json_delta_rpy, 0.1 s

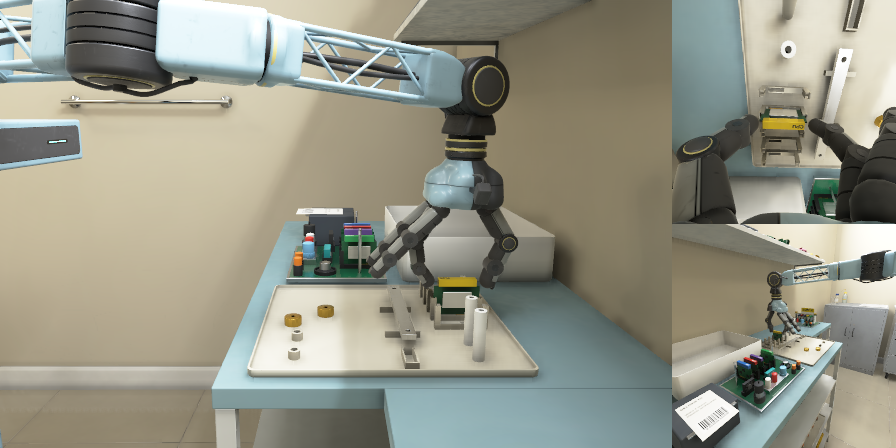R 918 -25 78, -2 0 -100, -99 -12 2, 68, tips 0 -47 175, 30 125 157, 0 44 178, -30 125 156. Camera 830 -856 321, -12 97 -20, 99 12 0

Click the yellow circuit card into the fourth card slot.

{"arm": {"grip": 0.41, "thumb": {"thumb_x": 0.0, "thumb_y": 2.6, "thumb_z": 0.0}, "middle": {"middle_x": 0.0, "middle_y": -2.5, "middle_z": 0.0}}}
